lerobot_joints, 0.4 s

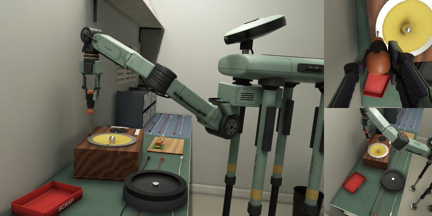R joints -29 119 79 61 68 113 61, 789 -62 317, 0 0 -100, -98 18 0, 31. Torso joints 612. Base. Camera 616 1117 462, -11 -98 -15, -99 10 7
{"j1.pos": -28.8, "j2.pos": 119.4, "j3.pos": 79.3, "j4.pos": 60.6, "j5.pos": 67.8, "j6.pos": 112.7, "j7.pos": 61.4, "grip.pos": 26, "t1.pos": 611.9, "forward.pos": 0.0, "left.pos": 0.0, "turn_left.pos": 0.0}

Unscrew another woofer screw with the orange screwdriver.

{"j1.pos": -29.4, "j2.pos": 122.6, "j3.pos": 84.7, "j4.pos": 60.8, "j5.pos": 62.8, "j6.pos": 109.5, "j7.pos": 8.3, "grip.pos": 0, "t1.pos": 611.7, "forward.pos": 0.0, "left.pos": 0.0, "turn_left.pos": 0.0}
